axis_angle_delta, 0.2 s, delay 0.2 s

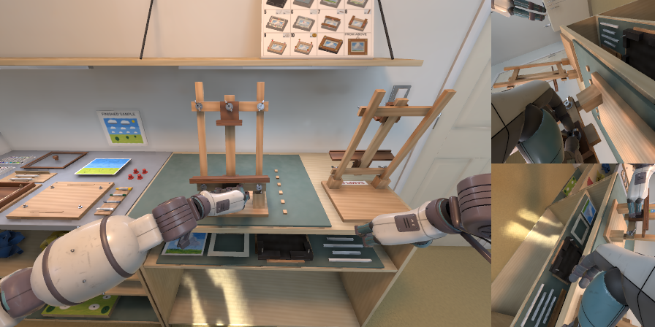R 585 -384 956, 44 -43 -79, 32 89 -31, 78, tips 21 9 153, 34 107 155, 9 107 154. L 778 50 973, 97 0 -25, 0 100 0, 2, tips 24 -41 133, 27 -73 135, 9 -55 81. Base. Head 0 30. Camera 234 0 1392, 87 0 -50, 0 -100 0

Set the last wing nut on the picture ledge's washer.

right position: 0.0 0.0 0.0; thumb: 0.0 0.0 0.0; index: 0.0 0.0 0.0; middle: 0.0 0.0 0.0
left position: 0.1 0.0 -0.1; rotation: 0.97 0.02 -0.26 15.8; gripper: 0.0; thumb: 0.1 -0.3 -0.1; index: 0.1 0.3 -0.2; middle: 0.0 0.0 0.0
base: 0.0 0.0 0.0
